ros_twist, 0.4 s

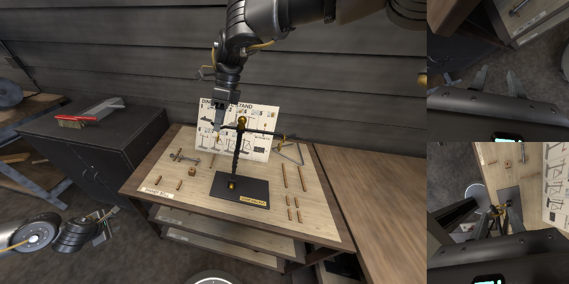R 521 -18 1134, -14 14 -98, 95 -25 -17, 42. L 368 429 727, 46 9 -88, -74 -50 -44, 42. Base. Head 0 41. Camera 135 0 1396, 75 0 -66, 0 -100 0

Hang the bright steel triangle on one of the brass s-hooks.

right_twist: {linear: {x: 0.008, y: -0.009, z: 0.058}, angular: {x: 0.00, y: 0.00, z: 0.00}}
right_gripper: {position: 0.042}
left_twist: {linear: {x: 0.000, y: 0.000, z: 0.000}, angular: {x: 0.00, y: 0.00, z: 0.00}}
left_gripper: {position: 0.042}
cmd_vel: {linear: {x: 0.000, y: 0.000}, angular: {z: 0.000}}
head: {pan: 0.00, tilt: 0.00}
